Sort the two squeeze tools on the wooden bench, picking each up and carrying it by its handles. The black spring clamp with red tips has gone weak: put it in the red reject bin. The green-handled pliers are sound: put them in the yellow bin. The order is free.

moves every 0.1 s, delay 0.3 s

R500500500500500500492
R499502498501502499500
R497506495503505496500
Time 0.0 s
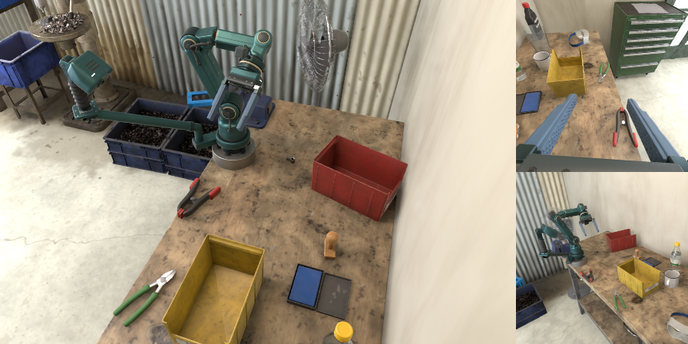C544 R480649448458557429416504553080

R495511491506510493500
R493515486508514489500
R491520482510517487500
R489523478511519484500
R486527473511521482500
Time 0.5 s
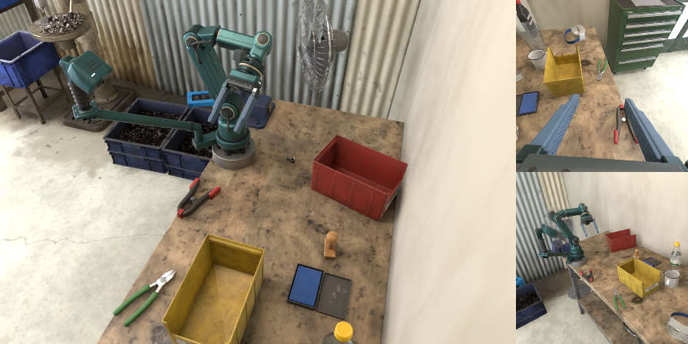C544 R479651447456562434419506559072

R483531467510522480500
R478535459509522480500
R473539451508520481500
R468542444506515485500
R464543440504510489500
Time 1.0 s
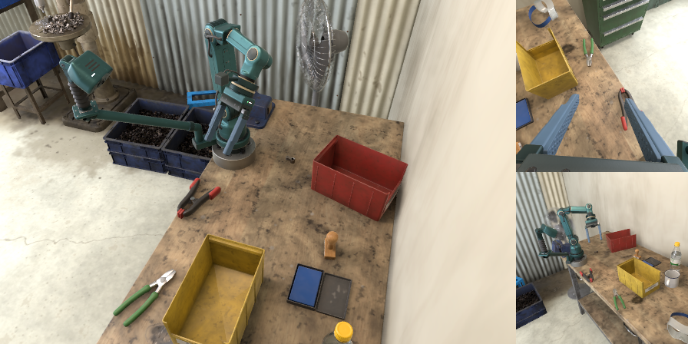C544 R474661437458580457440511579072

R462543438502503495500
R460542437501497500500
R459541436499490505500
R458541435498485509500
R458541435498481513500
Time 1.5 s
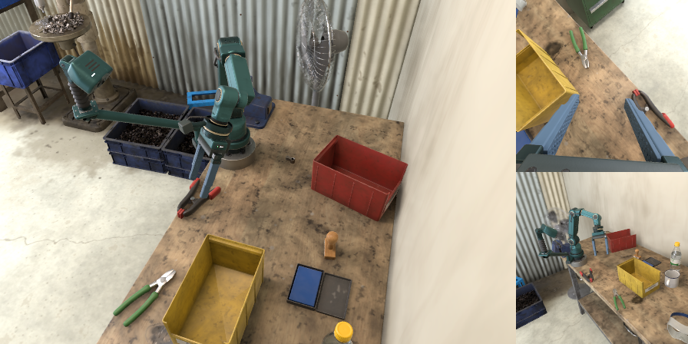C544 R461677416466589470456513589072

R459542436498478516500
R462544440498477517500
R467547447497479515500
R473546456497483512500
R479542465496487508500
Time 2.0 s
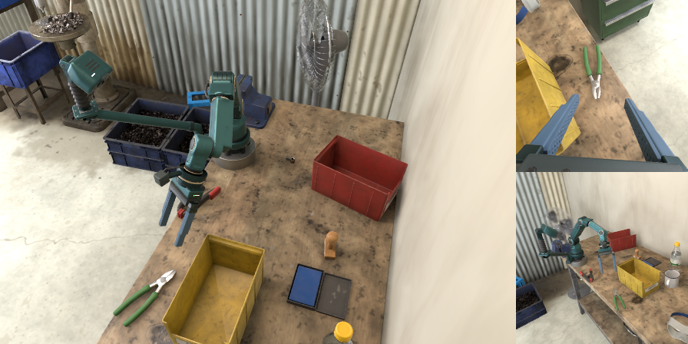C544 R445693391462584462438507578072

R486531475497491505500
hold
R497508493
hold
hold
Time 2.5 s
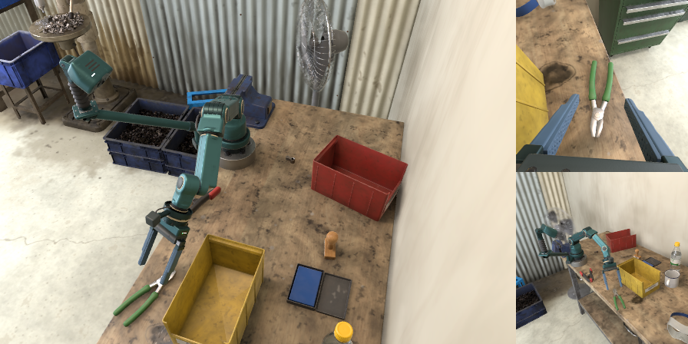C544 R435708377459578452423500564072

hold
R500501499499500501500
R497506496497500503500
R494512492494501505500
R493518490492501506500
R492522487491501507500
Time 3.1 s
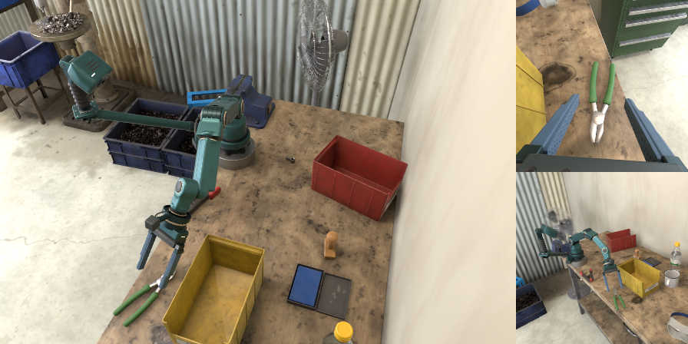C544 R435710376459577450423500563072

R491525485490500508500
R490524483489500508500
R490520485490499507500
R493514488492499505500
hold
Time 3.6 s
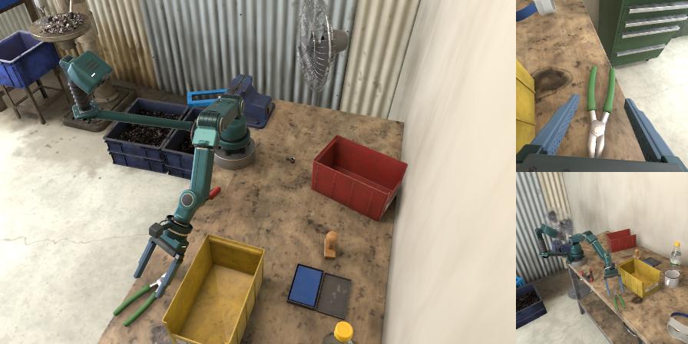C544 R432716372452568445424499564072

hold
R499501498
R499500499499500500500
hold
R500500500
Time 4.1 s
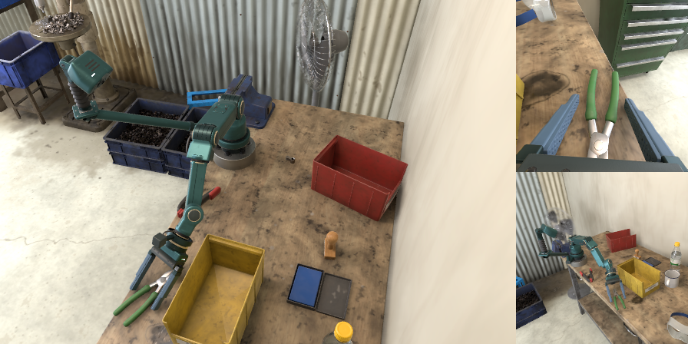C544 R429721368448559438423500564072

hold
hold
hold
R500500500500500500460
R500500500500500500460
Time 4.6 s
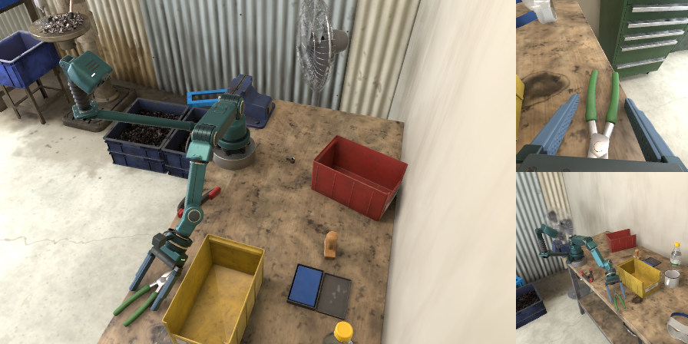C544 R429721368448559438423500564072

R500500500500500500490
R500500500500500500490
R500500500500500500490
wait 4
R500496500501500500500
R500491500503501499500
R500484500505500499500
R500479500506499499500
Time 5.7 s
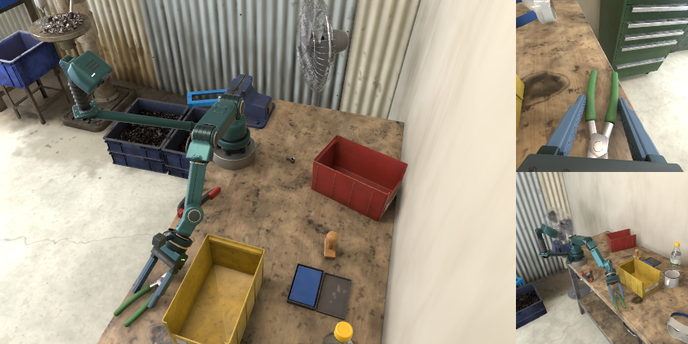C544 R429721368448559438423500564050

R501475501507497500500
R502473501508495502500
R505472502509493503500
R508471501510492504500
R514469502510492502500
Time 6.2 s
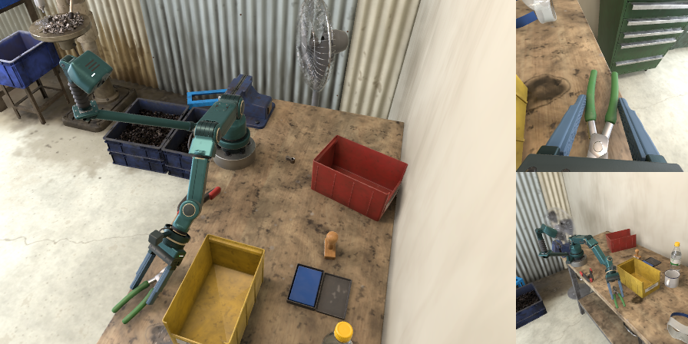C544 R429716368449563441423497564050

R521466501509492500500
R531459500505494494500
R539454497501496490500
R544454494497496487500
R546458491495495487500
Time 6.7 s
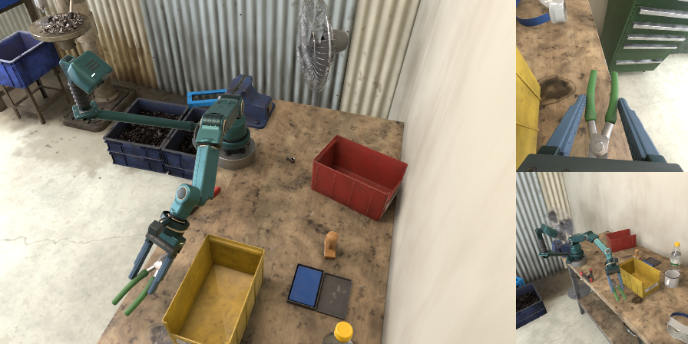C544 R432704369452568445418488555050

R547467487495491491500
R547475485496487495500
R545486485498484499500
R541494486499483501500
R529498490499487501500
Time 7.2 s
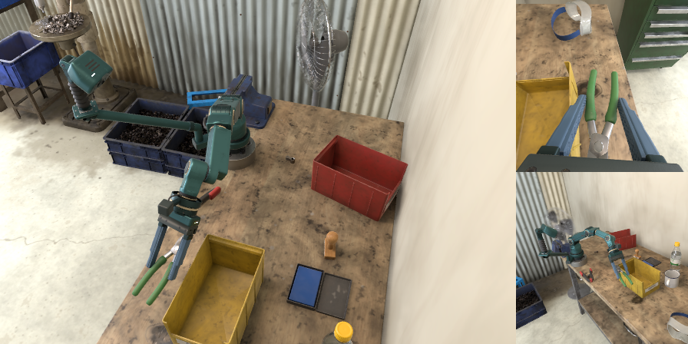C544 R448688366466573440413501550050

hold
R507499497
hold
hold
hold
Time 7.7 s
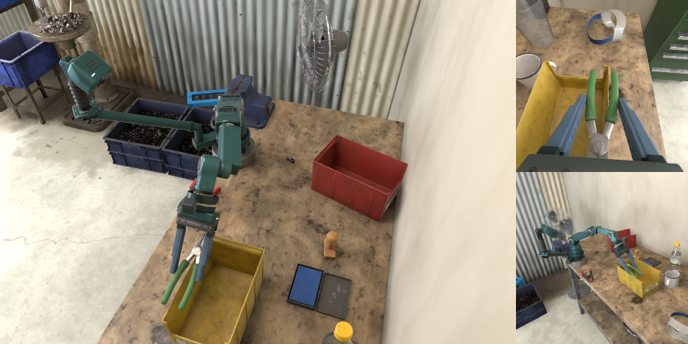C544 R462685361478572434406502533050

R509505497500498498500
R518511495501497497500
R523521495502496496500
R521529497504497497500
R516535498504498497500
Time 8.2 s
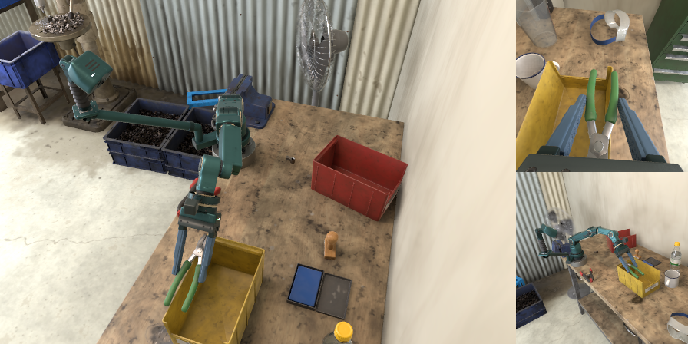C544 R463685361480572433405503531050

R513539499505499498500
R511542498
R511542497503500499500
R508537497
R506529497501500499500
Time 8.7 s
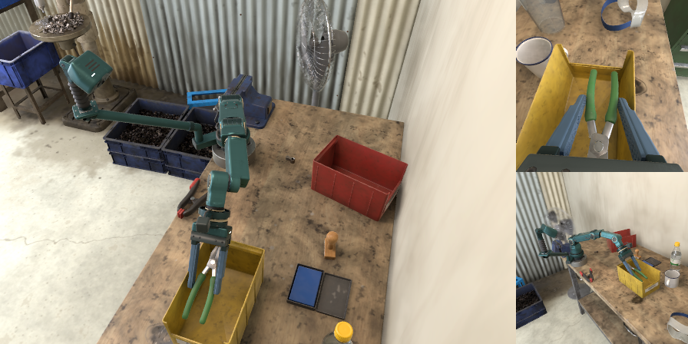C544 R471697359485576436404505529050

R503519499
hold
hold
hold
hold
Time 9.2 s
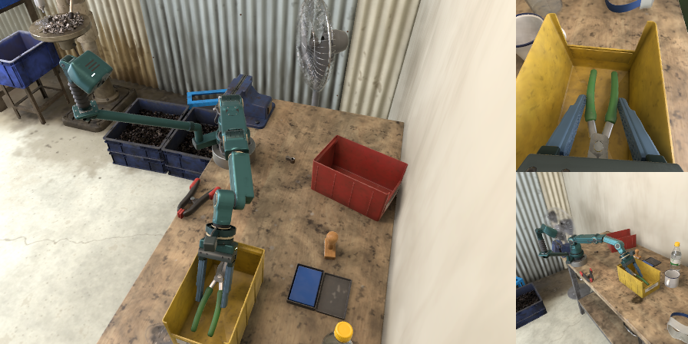C544 R473710359486577438404505529050

R500500499500500500514
hold
hold
hold
hold
hold
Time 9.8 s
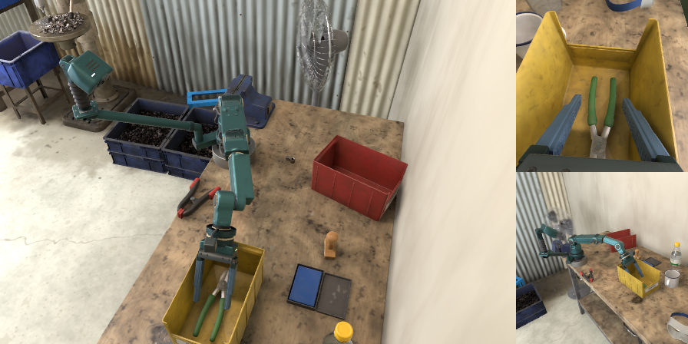C544 R473710358486577438404505529064

R502491504501501500500
R504481508502501500500
R507470513503501499500
R508464517503501499500
R509461523504500499500
R509460528505498500500
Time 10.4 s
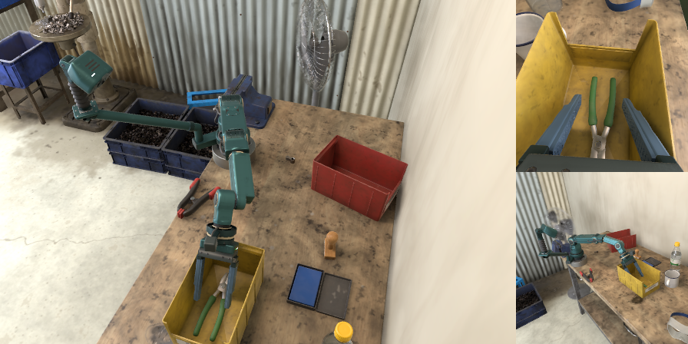C544 R474709359486578439405505529064

R506462533506496501500
R503466538507495501500
R498471543508495501500
R494477549509495501500
R488484556510497500500
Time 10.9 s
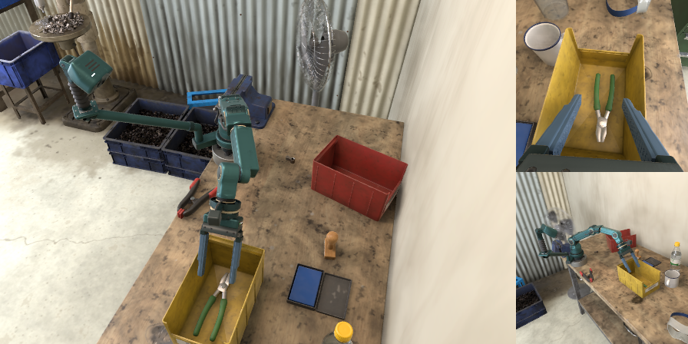C544 R477694368487581443404504529064

R483491563510499498500
R480499569510502496500
R477505573509505495500
R476510577509507495500
R475513579509509495500
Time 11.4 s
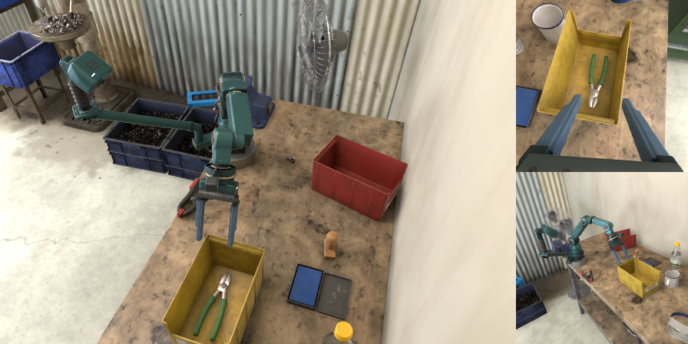C544 R474685386489587451403501523064

R475516581509510495500
R476518581510512496500
R477522581512513496500
R478525579514513497500
R480531573515512497500
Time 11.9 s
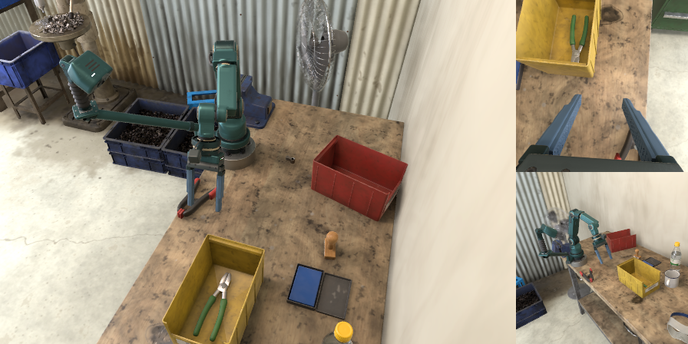C544 R466688415492592461405505532064

R483536564514510498500
R487537552512508498500
R491534539510506498500
R494524525
hold
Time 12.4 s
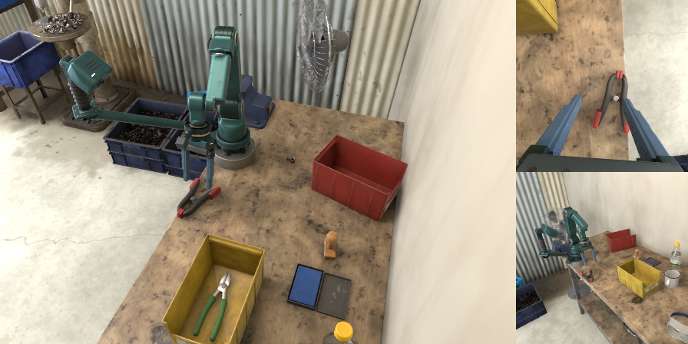C544 R458698445491597478411503546064

hold
hold
hold
R500508499501499500515
R500516499501498501500
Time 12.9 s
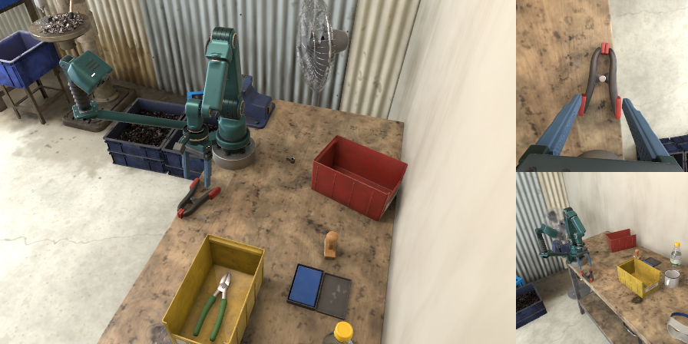C544 R455707455492599486414500551064

R500525498
R499530497500499500500
R498531496
R498530496
R498524497
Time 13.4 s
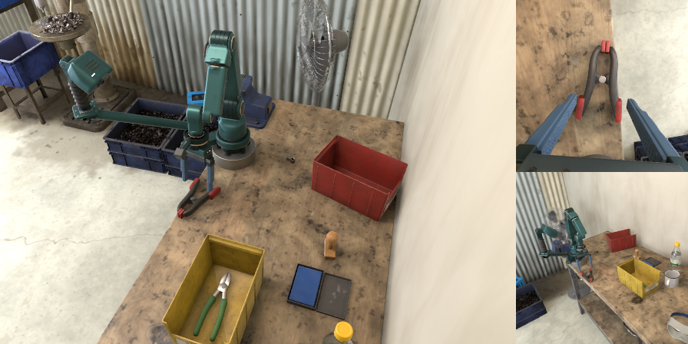C544 R455712454492599487413499550079

R499518498
hold
R500505499
hold
hold
